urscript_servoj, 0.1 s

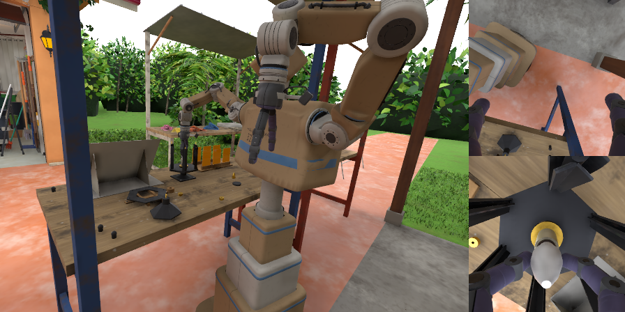R joints 19 114 -50 96 -57 19 35, 174 -651 163, 0 -1 -100, 61 79 -1, 28, tips 0 -23 145, 0 22 145. L joints 156 34 -122 110 -83 51 9, 315 286 409, 0 0 -100, 82 57 0, 126, tips 0 75 146, 0 -74 147. Torso joints 544. Base. Camera 640 673 515, -52 -82 -24, -85 52 9
servoj([0.3263, 1.9866, -0.8765, 1.6692, -0.9990, 0.3330, 0.6108]) # right
rq_move(199) # right
set_thumb([0.000, -0.023, 0.145]) # right
set_index([0.000, 0.022, 0.145]) # right
servoj([2.7143, 0.5891, -2.1303, 1.9215, -1.4554, 0.8852, 0.1542]) # left
rq_move(0) # left
set_thumb([0.000, 0.075, 0.146]) # left
set_index([0.000, -0.074, 0.147]) # left
set_torso([0.544])
set_base([0.000, 0.000, 0.0000])

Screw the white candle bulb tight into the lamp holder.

servoj([0.4026, 1.9365, -0.9048, 1.6462, -1.0579, 0.2989, 1.0613]) # right
rq_move(229) # right
set_thumb([0.000, 0.007, 0.132]) # right
set_index([0.000, -0.018, 0.124]) # right
servoj([2.7147, 0.5856, -2.1305, 1.9175, -1.4565, 0.8870, 0.1523]) # left
